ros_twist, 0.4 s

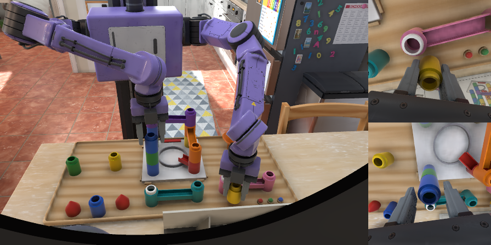R 494 2 895, -1 0 -100, 0 100 0, 50. L 647 211 793, 0 0 -100, 50 87 0, 37. Base. Camera 1100 -37 1349, -81 18 -55, 20 98 2

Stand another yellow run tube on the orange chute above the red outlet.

right_twist: {linear: {x: -0.024, y: -0.095, z: 0.097}, angular: {x: 0.00, y: 0.00, z: 0.00}}
right_gripper: {position: 0.050}
left_twist: {linear: {x: -0.101, y: -0.061, z: 0.178}, angular: {x: 0.02, y: 0.00, z: -0.22}}
left_gripper: {position: 0.027}
cmd_vel: {linear: {x: 0.000, y: 0.000}, angular: {z: 0.000}}
